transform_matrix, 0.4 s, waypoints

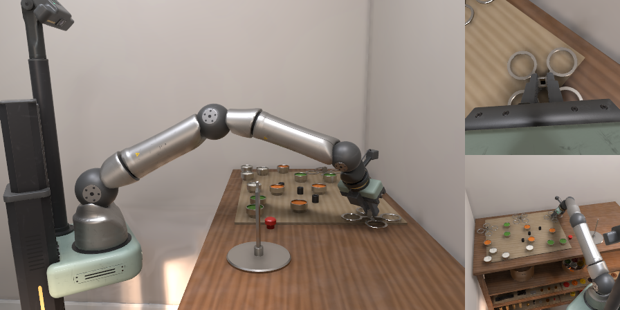R 731 -356 34, 60 14 -79, 23 -97 0, 15. Base. Camera -73 -1094 406, 44 88 -19, 89 -45 -3
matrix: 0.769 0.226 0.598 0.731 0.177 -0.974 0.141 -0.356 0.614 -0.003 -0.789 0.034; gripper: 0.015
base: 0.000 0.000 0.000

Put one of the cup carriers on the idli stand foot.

matrix: 0.754 0.288 0.591 0.625 0.228 -0.957 0.177 -0.382 0.617 0.001 -0.787 0.142; gripper: 0.008
